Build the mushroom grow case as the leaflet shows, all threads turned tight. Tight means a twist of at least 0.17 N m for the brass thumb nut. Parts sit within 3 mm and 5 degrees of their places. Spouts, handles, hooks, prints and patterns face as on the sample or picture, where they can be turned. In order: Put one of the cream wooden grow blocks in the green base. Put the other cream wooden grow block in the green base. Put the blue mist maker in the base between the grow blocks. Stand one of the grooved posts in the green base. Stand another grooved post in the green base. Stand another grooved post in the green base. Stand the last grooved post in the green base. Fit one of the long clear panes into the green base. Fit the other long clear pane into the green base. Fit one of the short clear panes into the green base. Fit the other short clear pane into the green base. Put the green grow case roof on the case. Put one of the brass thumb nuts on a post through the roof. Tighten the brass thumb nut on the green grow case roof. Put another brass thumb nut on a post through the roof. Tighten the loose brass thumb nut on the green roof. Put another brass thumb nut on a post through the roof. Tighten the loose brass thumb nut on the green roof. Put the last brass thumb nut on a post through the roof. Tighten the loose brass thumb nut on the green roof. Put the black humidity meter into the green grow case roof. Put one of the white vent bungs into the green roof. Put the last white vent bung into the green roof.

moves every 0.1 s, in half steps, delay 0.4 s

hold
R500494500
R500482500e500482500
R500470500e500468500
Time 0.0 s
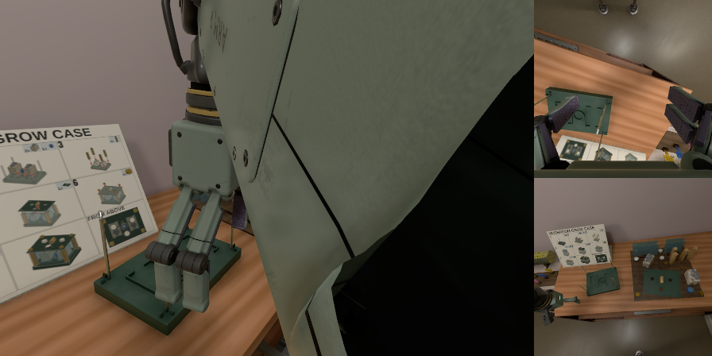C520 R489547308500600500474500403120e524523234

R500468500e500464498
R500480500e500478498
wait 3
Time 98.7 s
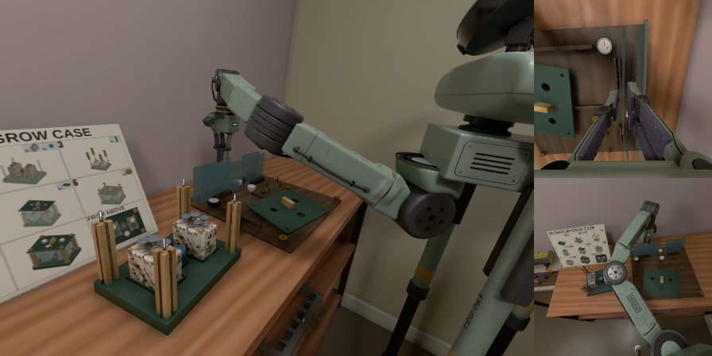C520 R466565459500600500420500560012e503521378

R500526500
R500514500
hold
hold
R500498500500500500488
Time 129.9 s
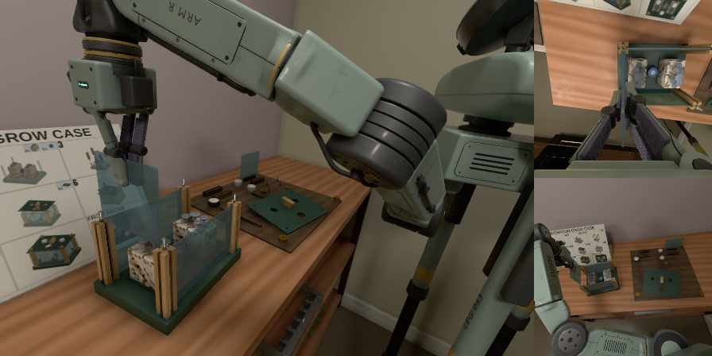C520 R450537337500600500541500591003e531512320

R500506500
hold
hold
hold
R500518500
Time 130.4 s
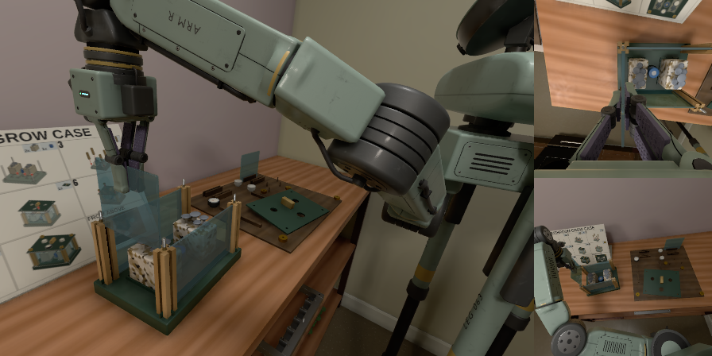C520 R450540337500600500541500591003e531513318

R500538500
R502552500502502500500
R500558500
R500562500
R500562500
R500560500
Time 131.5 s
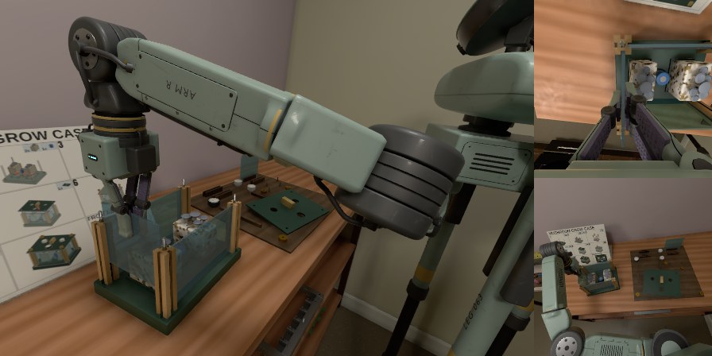C520 R450560337500600501542499591003e533522311

R500510500
hold
hold
hold
R500500500500500500510
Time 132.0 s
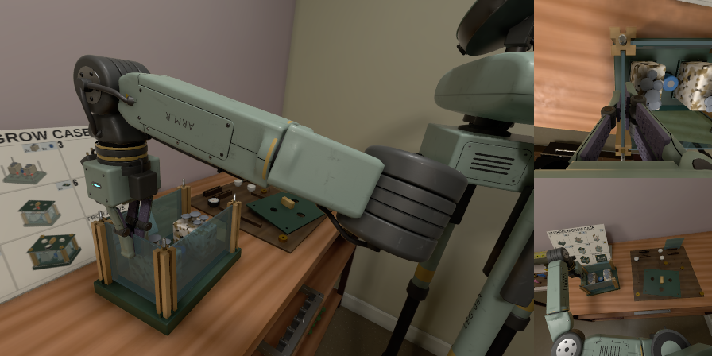C520 R450569337500600501542499591003e534526309

R500500500500500500504
hold
hold
hold
hold
R500480500
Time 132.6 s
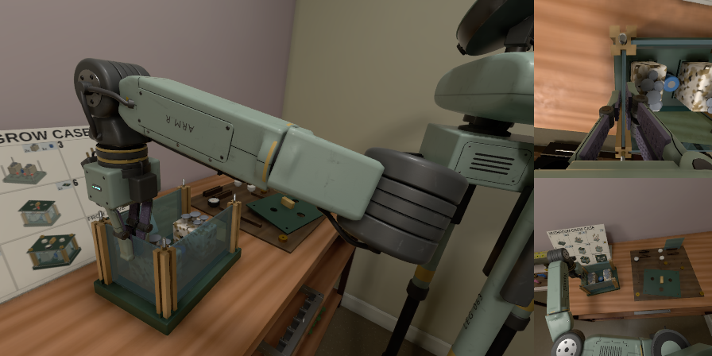C520 R450569337500600501542499591010e534526309

R500456502
R500434502
R501424504
R505428523
R513438548500502500510
R519456578498506500500
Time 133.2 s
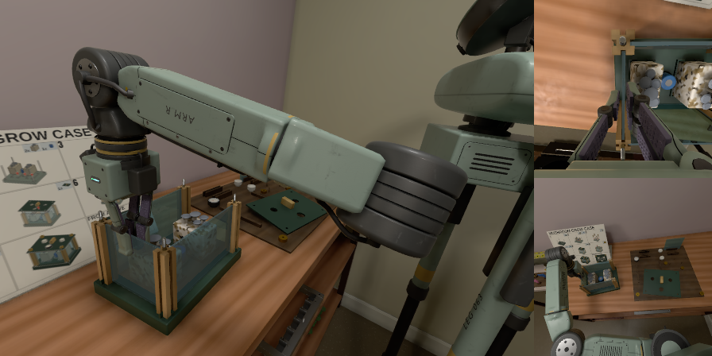C520 R450563338500600501542499591010e533522311

R524472597498512500500
R526486607500520500500
R529494610502526500500
R529500610502532498500
R528502608500536498500
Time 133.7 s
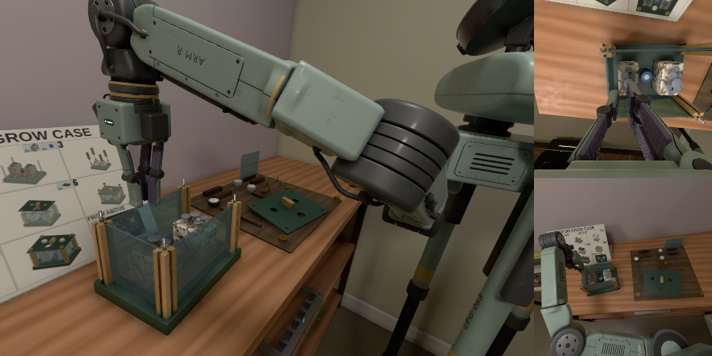C520 R452547347500600500544500590015e532515316

R526502609500538500500
R526502609502540500500
R526502609502540500500
R526504609502540500500
R526504609500540500500
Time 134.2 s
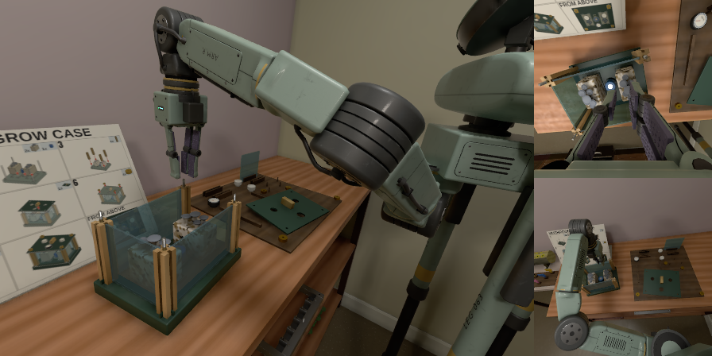C520 R459546377500600500565500576020e526513324

R527502611500540500500
R526502609502538500500
R526502607502538500500
R524502607502540500500
R524502609500540500500
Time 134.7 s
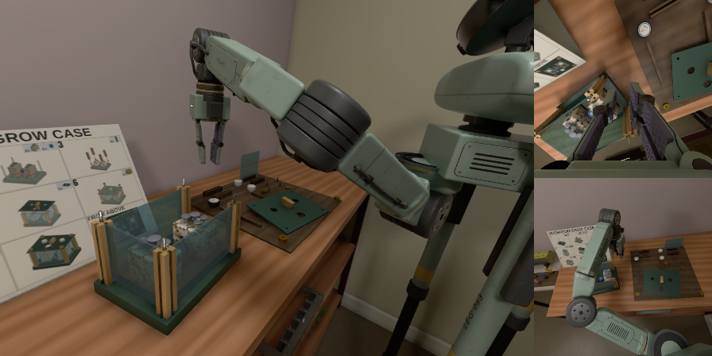C520 R467547410500600500590500543020e515513341

R527504611500540500500
R526504609502538502500
R524502609502538502500
R523502612502540500500
R522502608500540500500
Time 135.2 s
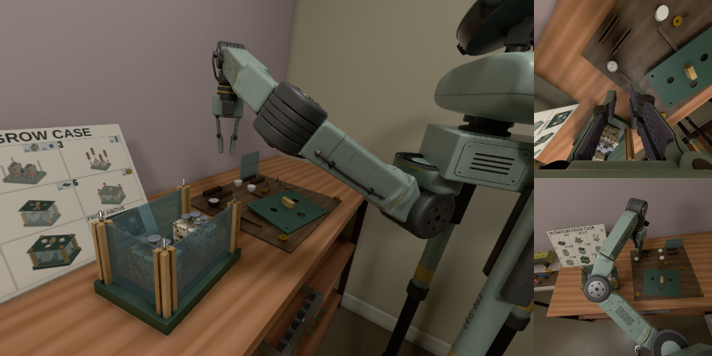C520 R473547437501600500599499511020e508513359

R525502611500540502500
R525504611502536502500
R522506610502532502500
R521512606500526502500
R524520607500520502500
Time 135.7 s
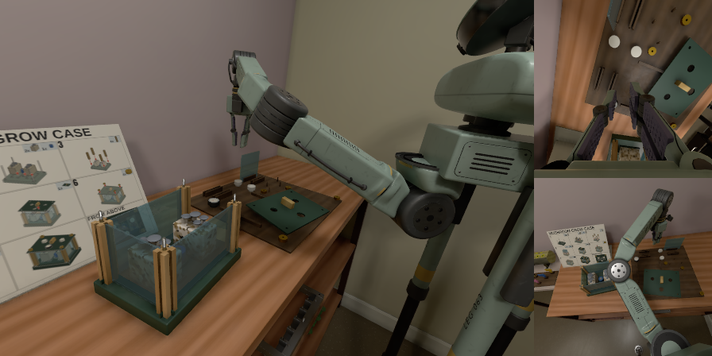C520 R480548469501600499596499470020e506516392

R519534596502512502500
R515544579502506502500
R506544548
R503538522
R499522506
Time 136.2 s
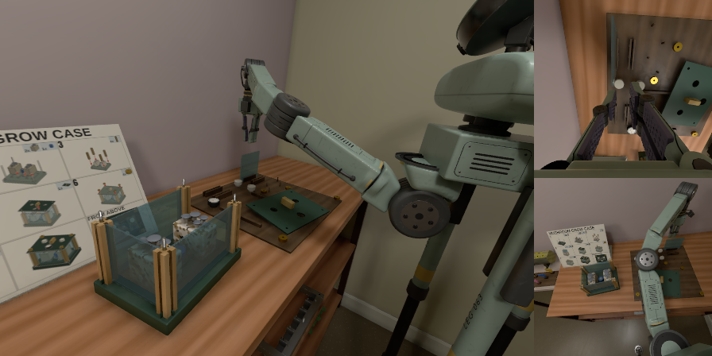C520 R486550496501600499586499448020e514519416

hold
hold
R498514498
R497532497
R497552497
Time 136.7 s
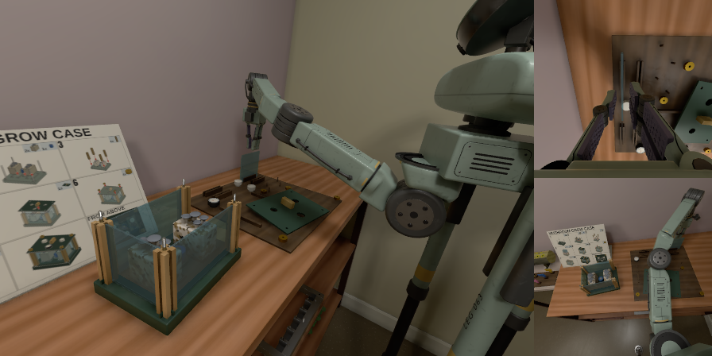C520 R488560508500600500584500446020e518524426

R498558498
R500558500
R500554500
R500540500
R500526500
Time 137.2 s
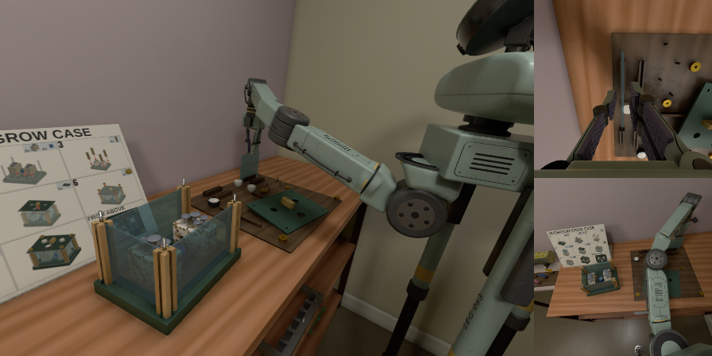C520 R488566508500600500584500446020e515527424

R500512500
R500506500
hold
hold
R500500500500498500480
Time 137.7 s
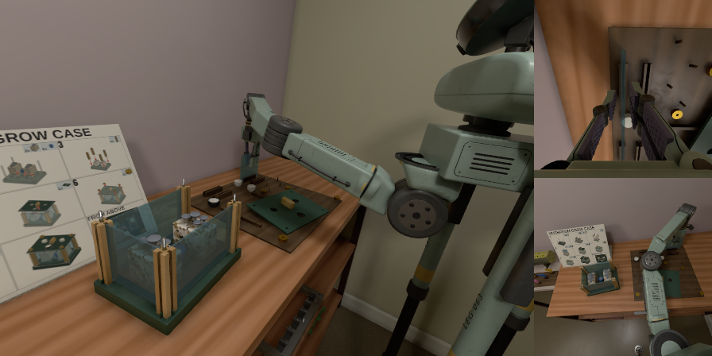C520 R487579508500600500584500446020e511532422

hold
R500500500500500500500
hold
hold
hold
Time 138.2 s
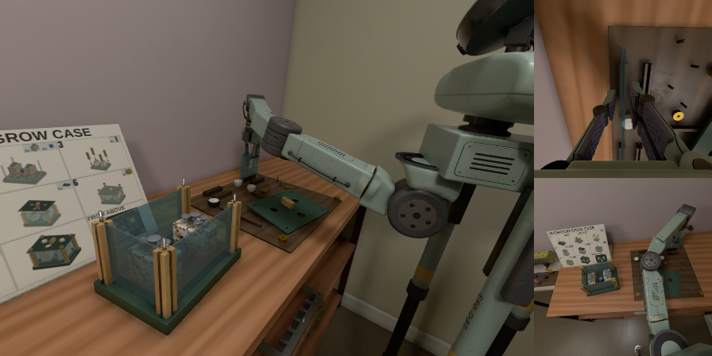C520 R487580507500600500585500447020e511533421

hold
hold
hold
hold
R500480500
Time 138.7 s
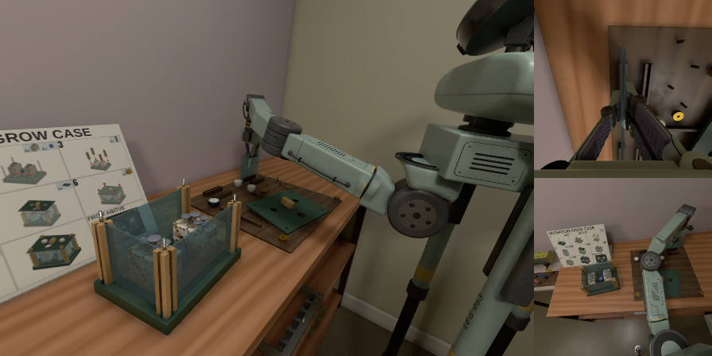C520 R487580507500600500585500447003e511533421

R500458500
R501432496
R497416488
R492412465500496500500
R489422441500490500500
R484440420500480500500
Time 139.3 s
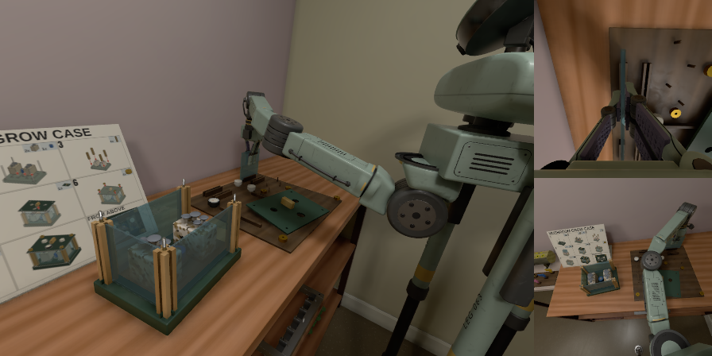C520 R487576508500600500585500447003e512531422

R481454406498470498500
R482466400498460498500
R484472399500454498500
R486474399500450498500
R485472395500448498500
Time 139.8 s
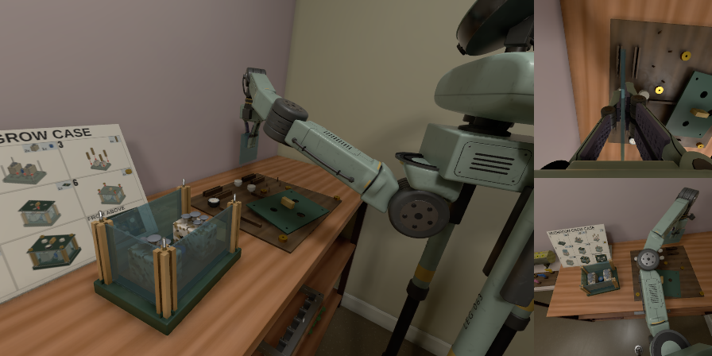C520 R485554493499600501590501456003e509519408

R485474395498450498500
R485474397498450498500
R485476397500450498500
R485476397500450498500
R485476397498450498500
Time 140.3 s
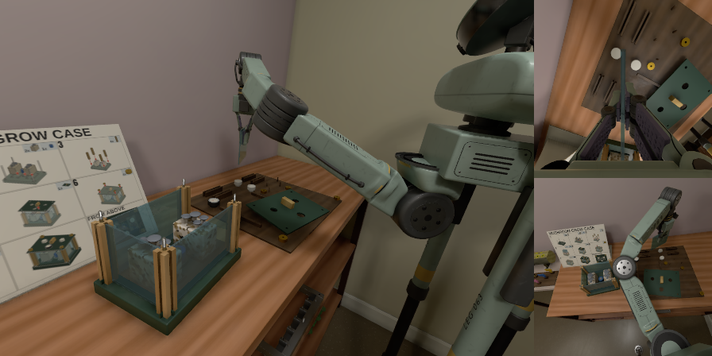C520 R481546466500600501600500498003e507513381

R485476395498450498500e523490419
R485476397500450500500e518502424
R485476397500450500500e522500425
R485476397498450498500
R485476397498452498500
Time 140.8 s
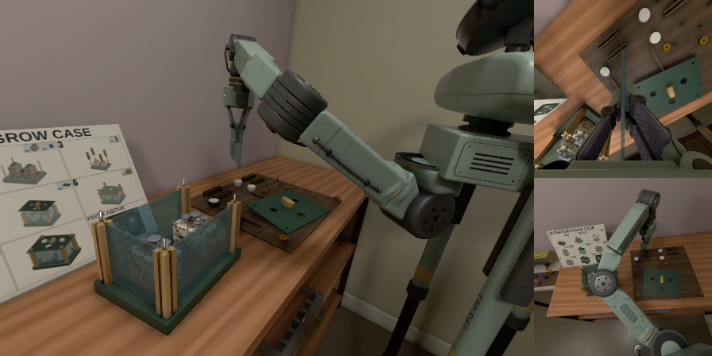C520 R478540440500600500592500540003e510508361

R485478395500454500500
R487482394500458500500
R488490398498468500500
R487500405498478500500
R489518425500488500500
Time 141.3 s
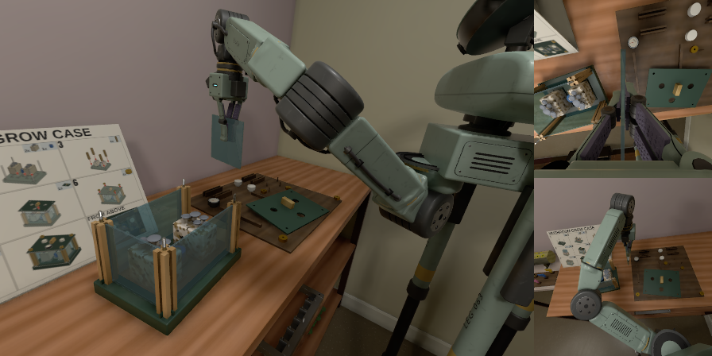C520 R474533409500600500561500579003e521506338

R492532446500494498500
R496538472
R498534490
R500520500
hold
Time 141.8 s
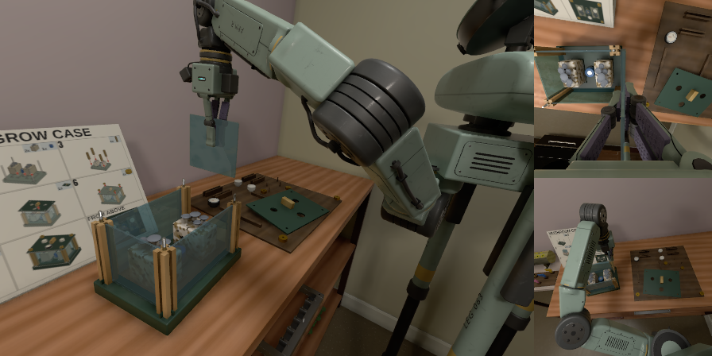C520 R471532386500600501542499591003e528507326

hold
hold
R500502500
R500506500
R500510500
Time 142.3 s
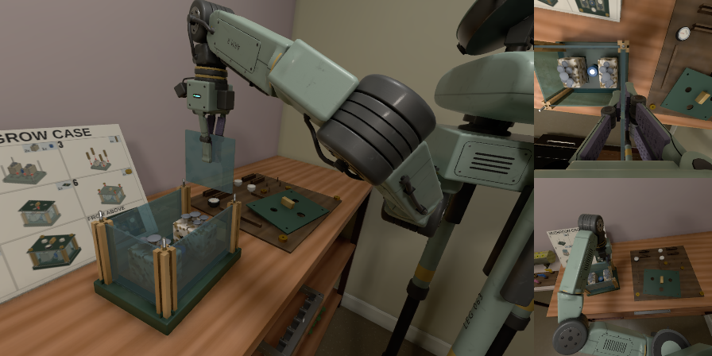C520 R471539383500600500541500591003e529511322

R500510500500500502500
R500510500
R500510500
R500510500
R500510500
R500508500
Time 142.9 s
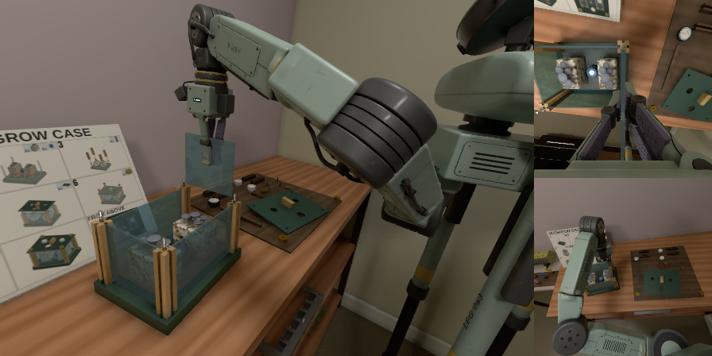C520 R471542383500600500541500591003e529512321

R500508500
R500510500
R500510500
R500508500
hold
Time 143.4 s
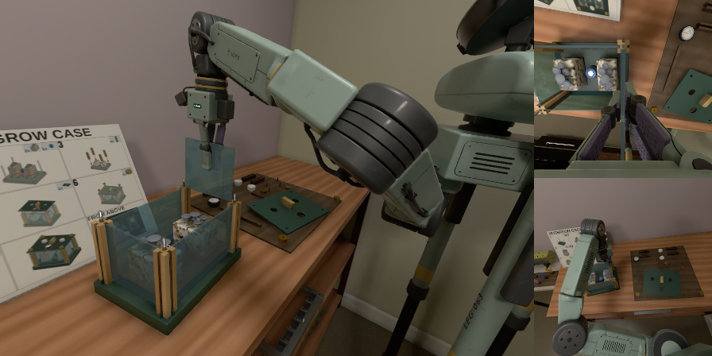C520 R471544383500600500541500591003e529513320

hold
hold
R500518502
R500538502
R500552500
R500558498
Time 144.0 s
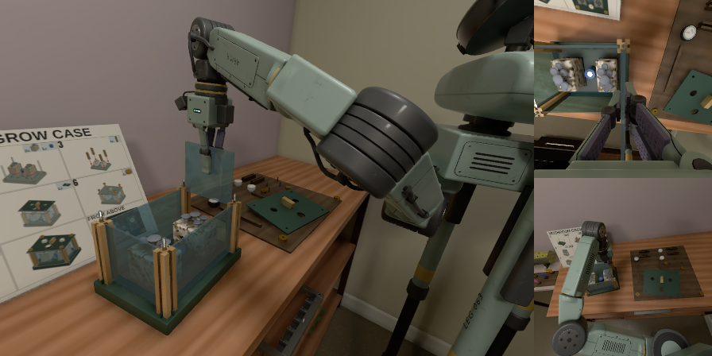C520 R470546383500600500541500591003e529514320

R502562500
R500562500
R500560500
R500554500
R500542500
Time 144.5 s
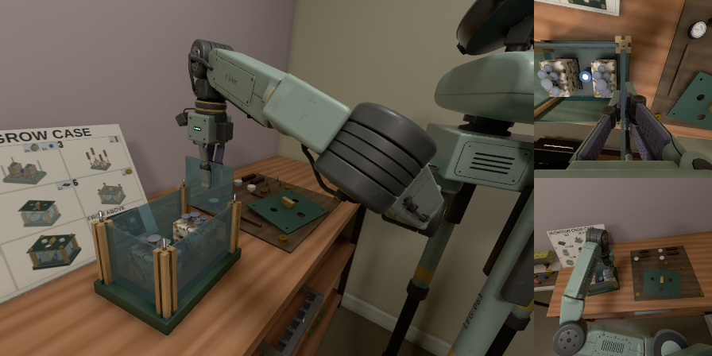C520 R471558383500600500541500591003e529520316

R500528500
R502520500
R502518500
hold
hold
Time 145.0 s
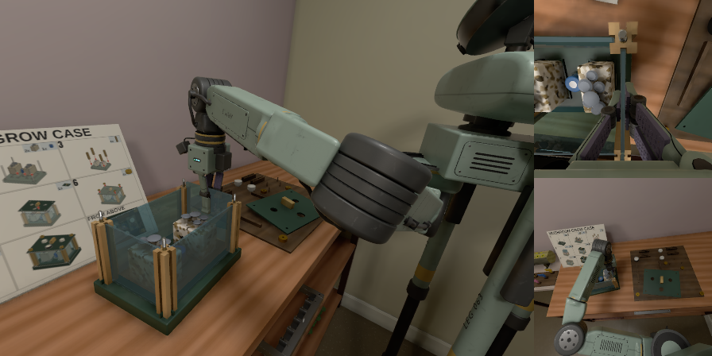C520 R471571383500600500541500591003e528525314

R498500500
hold
hold
R500500500
R500500500500502500510
R500500500500502500504
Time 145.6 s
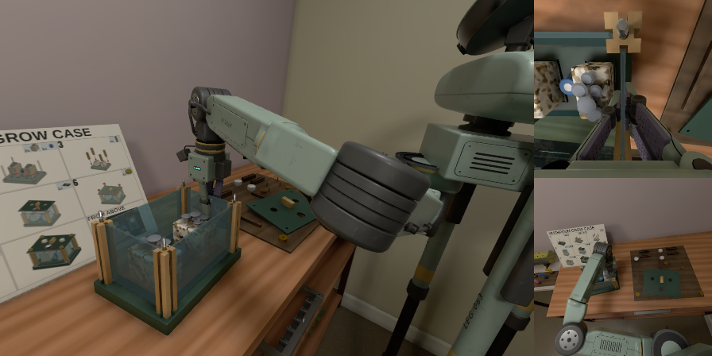C520 R471575383500600500541500591003e528526314

hold
hold
hold
hold
R500482500
R500460500
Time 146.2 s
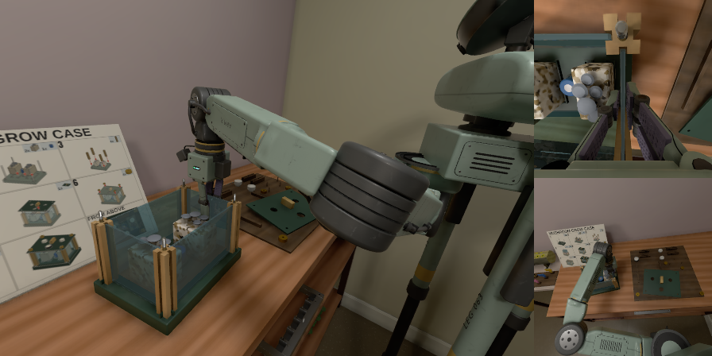C520 R471575383500600500542500591010e528527314

R500432500
R502414500
R503406503
R508408508500500500523
R523426521
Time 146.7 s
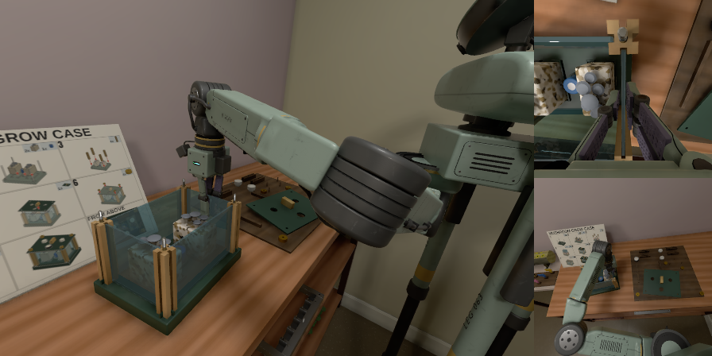C520 R471569383500600500542500591010e528523315

R540450534500502500500
R559480553500506502500
R572504564500508502500
R577520569500510502500
R578528573503514503500e488506509
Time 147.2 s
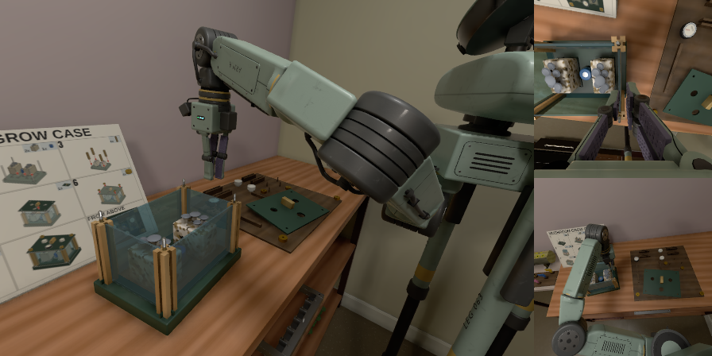C520 R473548385499600501542500591010e529514319

R576532573505516503500e466530514
R574534574505518503500e462530521
R572536574505518503500e467514528
R571536572505518503500e469506534
R569538573505518503500e453524545
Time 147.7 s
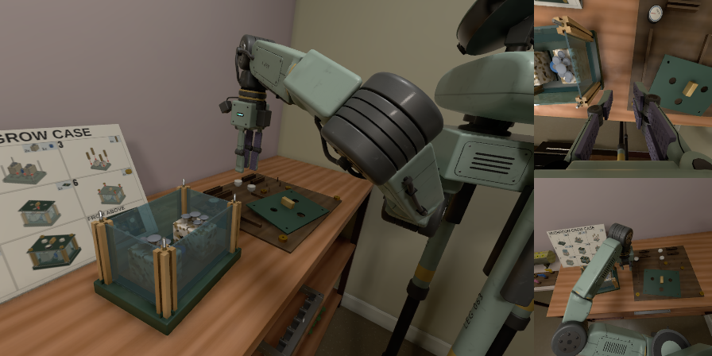C520 R491548402496600501549501587033e529511322

R570542575505516503500e449526556
R565546572502510502500e449526565
R564550566502508502500e450528570
R556558559e461522564
R543560546502504500500
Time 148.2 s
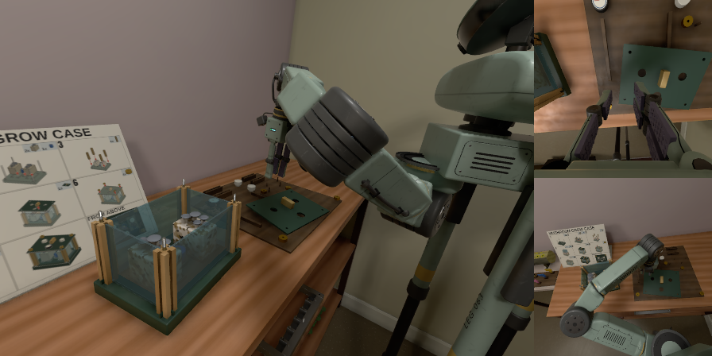C520 R511558422493600505563501578033e519516330

R529552528
R513538512
R503520503
hold
hold
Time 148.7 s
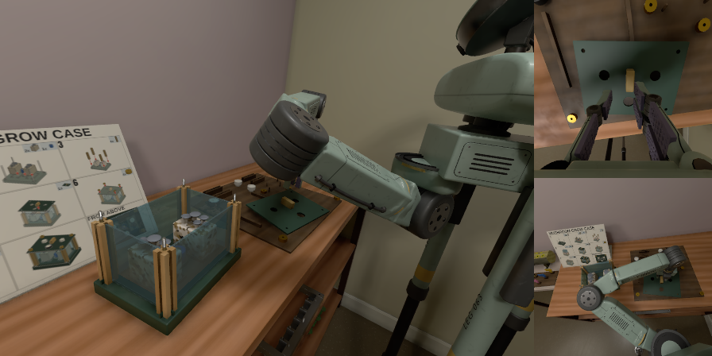C520 R526572438492599507568501573033e508521347

hold
R498514500
R496532501
R494542501
R497546503
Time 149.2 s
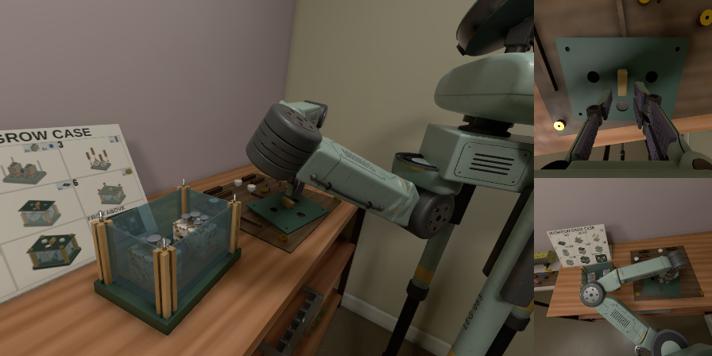C520 R528577440492599507569500573033e507522349

R498538502
R498528502
R498514502
R500504500
hold
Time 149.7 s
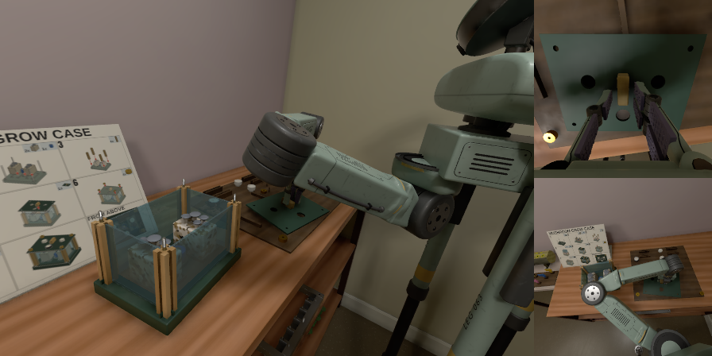C520 R527588441492599507568500573033e505526350

hold
R500500500502500500475
hold
hold
hold
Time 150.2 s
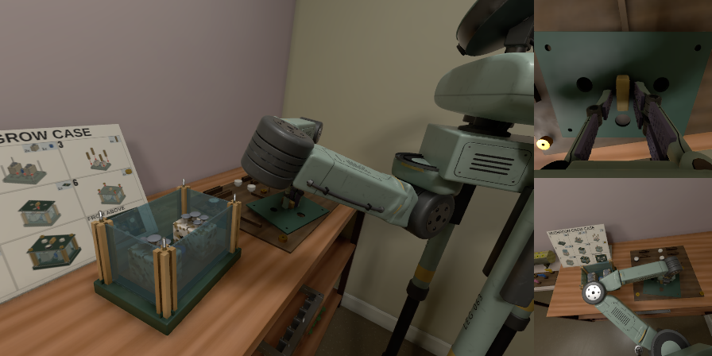C520 R527590441492599507568500573033e505526350

hold
hold
hold
hold
hold
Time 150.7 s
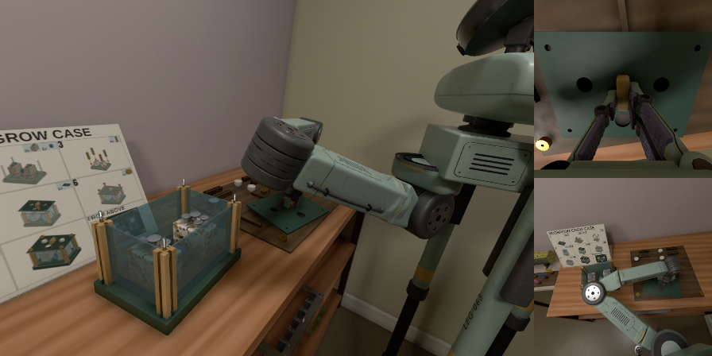C520 R527590441492599508569499573017e505527349

hold
R500482500
R498460498
R492434492
R484416483500498500500
R473410469e519482467
